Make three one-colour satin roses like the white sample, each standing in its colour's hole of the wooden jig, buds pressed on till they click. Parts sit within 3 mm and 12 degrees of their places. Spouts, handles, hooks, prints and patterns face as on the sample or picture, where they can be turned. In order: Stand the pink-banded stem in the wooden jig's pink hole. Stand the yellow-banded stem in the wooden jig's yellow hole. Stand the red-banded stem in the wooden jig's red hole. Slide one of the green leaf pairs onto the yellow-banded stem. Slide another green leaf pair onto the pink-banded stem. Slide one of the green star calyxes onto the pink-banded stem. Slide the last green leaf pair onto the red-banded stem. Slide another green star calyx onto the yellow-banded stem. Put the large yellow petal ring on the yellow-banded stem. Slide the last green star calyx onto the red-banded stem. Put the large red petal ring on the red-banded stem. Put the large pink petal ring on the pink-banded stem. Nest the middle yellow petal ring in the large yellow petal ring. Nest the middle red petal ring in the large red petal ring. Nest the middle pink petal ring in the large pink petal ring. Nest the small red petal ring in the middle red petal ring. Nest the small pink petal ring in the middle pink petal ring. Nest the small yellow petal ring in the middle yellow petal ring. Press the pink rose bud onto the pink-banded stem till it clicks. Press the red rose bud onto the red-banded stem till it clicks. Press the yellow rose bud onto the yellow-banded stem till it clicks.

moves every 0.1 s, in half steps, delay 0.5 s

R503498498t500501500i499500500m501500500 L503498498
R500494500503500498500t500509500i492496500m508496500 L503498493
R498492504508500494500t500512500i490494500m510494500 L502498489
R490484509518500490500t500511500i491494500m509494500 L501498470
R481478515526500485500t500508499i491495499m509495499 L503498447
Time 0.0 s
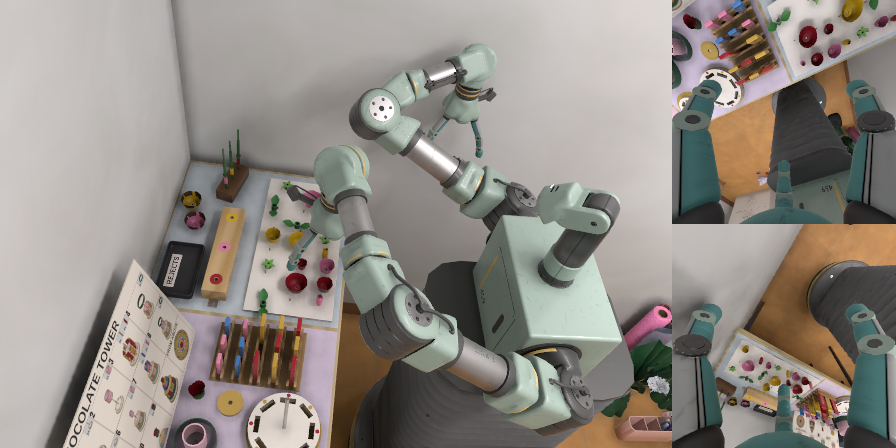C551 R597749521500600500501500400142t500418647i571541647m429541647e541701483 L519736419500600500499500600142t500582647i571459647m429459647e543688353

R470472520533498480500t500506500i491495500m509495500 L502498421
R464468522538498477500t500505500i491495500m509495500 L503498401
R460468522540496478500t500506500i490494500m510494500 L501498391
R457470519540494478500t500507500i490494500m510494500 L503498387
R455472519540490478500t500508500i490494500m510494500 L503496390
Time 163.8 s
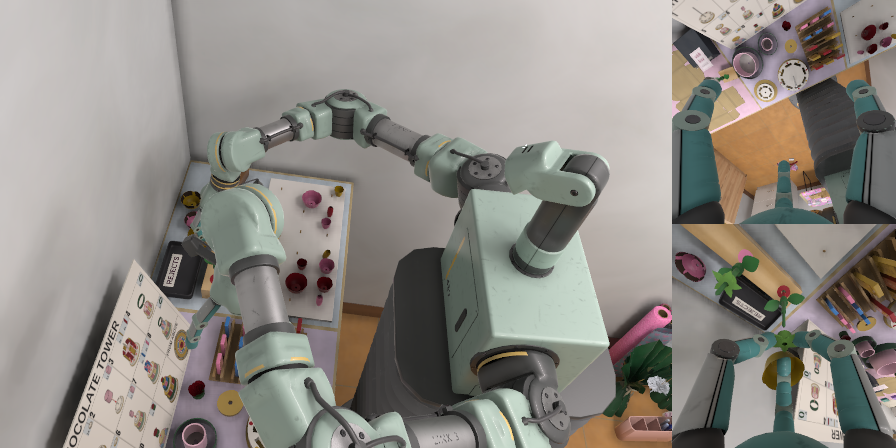C551 R458766446483598487513489401024t500482646i517511647m481511646e527711493 L486693353500600500503500600142t500582647i571459647m429459647e514646289

hold
R502496499
R502492499
R503484500
R507474502i498496498
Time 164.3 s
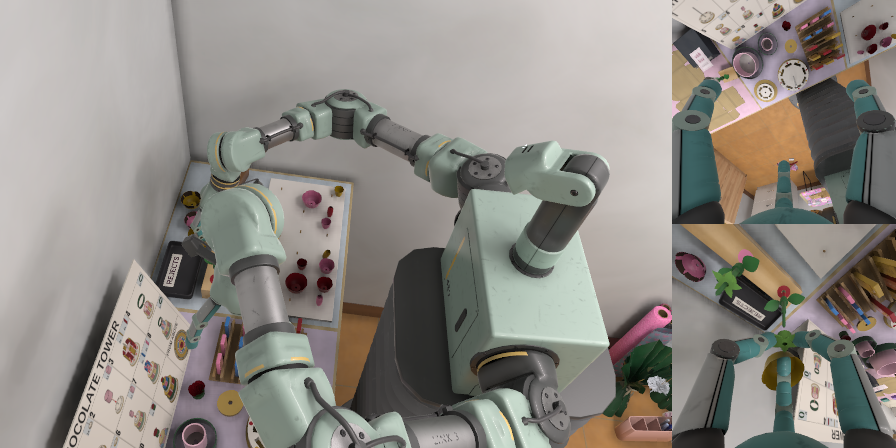C551 R458766446483598487513489401024t500482646i517511647m481511646e527711493 L486693353500600500503500600142t500582647i571459647m429459647e514646289

R516468518
R529468536
R544486560500502500500
R556508576
R563534585
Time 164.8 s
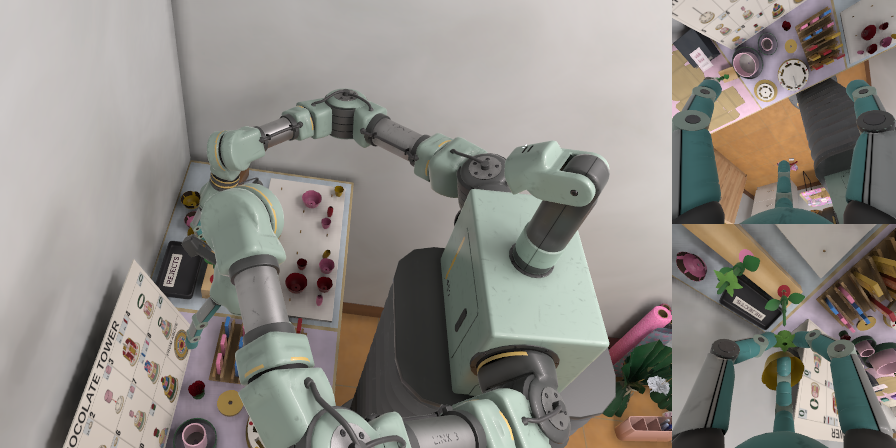C551 R457765446483598487513489401024t500482646i517510647m481511646e526710493 L486693353500600500503500600142t500582647i571459647m429459647e514646289

R565546591
R566554593
R566556593
R566558593
R566556593
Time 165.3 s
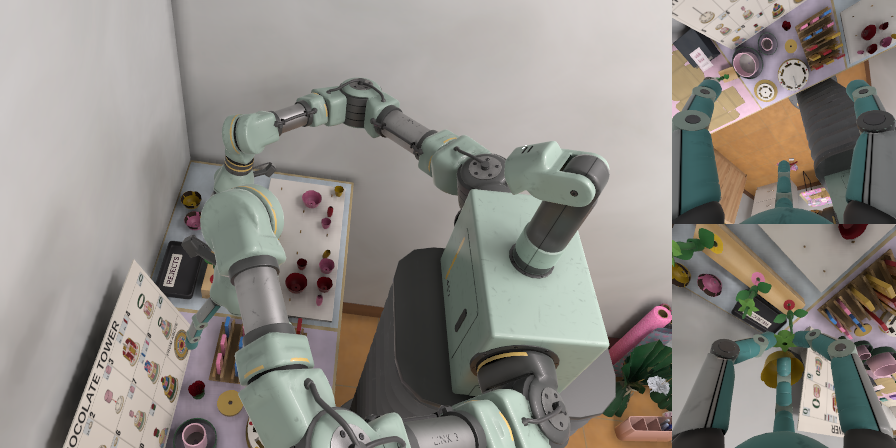C551 R465762457483598487512489401024t500482647i517510647m481511646e534708500 L486693353500600500503500600142t500582647i571459647m429459647e514646289

R566556593
R566556593
R563560590
R560562585
R552566574
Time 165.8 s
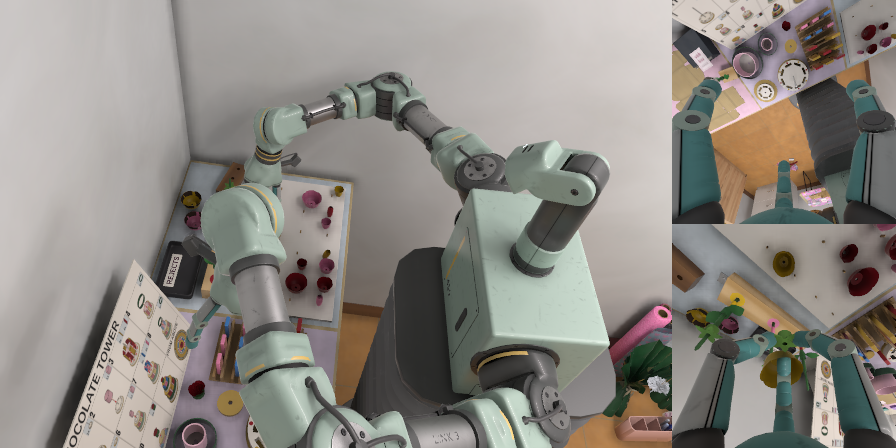C551 R479775478483598487512489401024t500482647i517510647m481511646e553710511 L486693353500600500503500600142t500582647i571459647m429459647e514646289

R544568560
R534570542
R525568531
R516566518
R511562512
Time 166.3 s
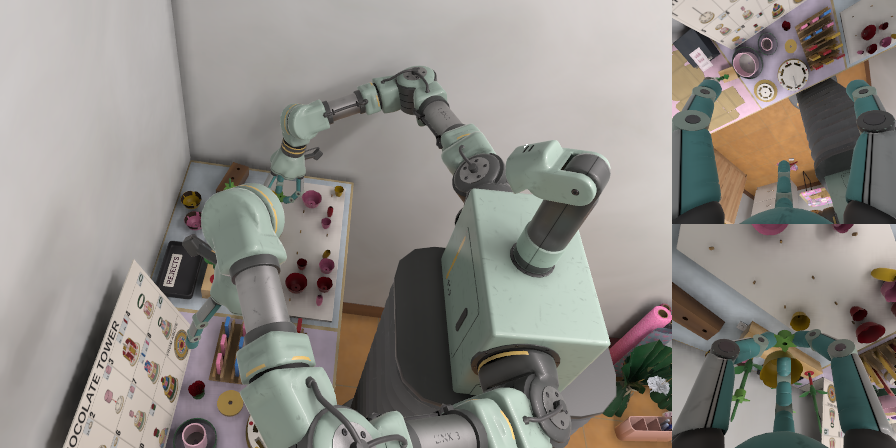C551 R492789498483598487512489401024t500482647i517510647m481511646e568709516 L486693353500600500503500600142t500582647i571459647m429459647e514646289

R507552502
R504540499
R502524499
R502512499
R502504499
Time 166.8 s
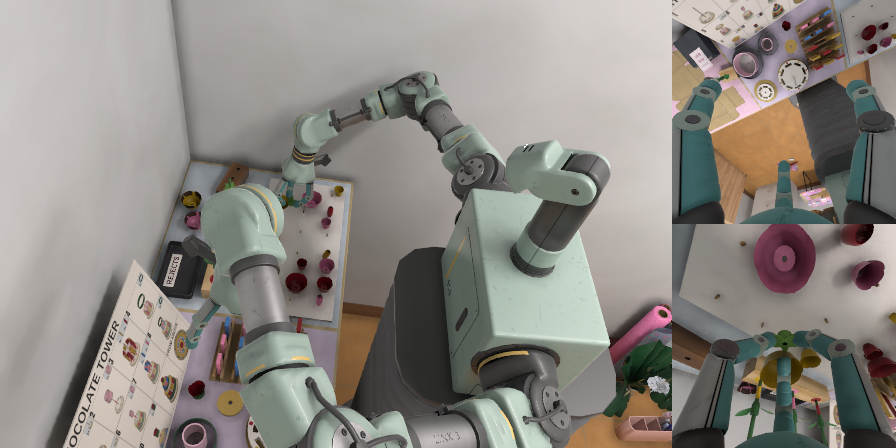C551 R498805507484598487512489401024t500482647i517510647m481511646e571712516 L486693353500600500503500600142t500582647i571459647m429459647e514646289

R502502496
R503504498
R503506498
R502508499
R500508497
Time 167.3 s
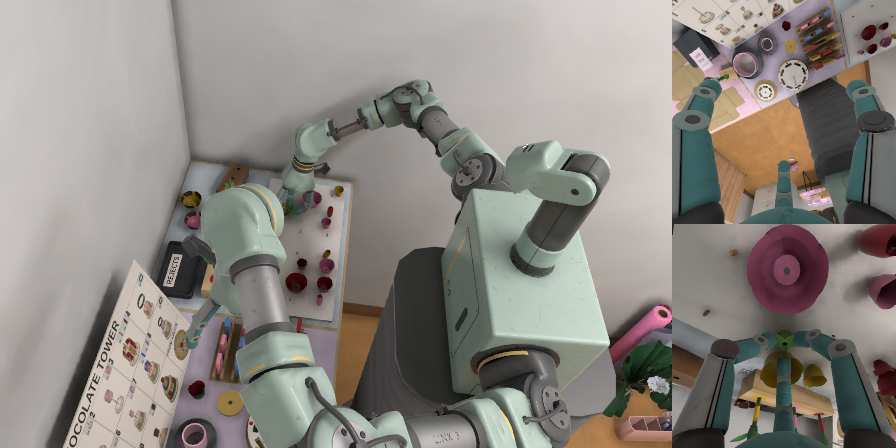C551 R499812508483598487512489401024t500482647i517510647m481511646e569717515 L486693353500600500503500600142t500582647i571459647m429459647e514646289

R500506497
R503502498
R503500498
hold
hold
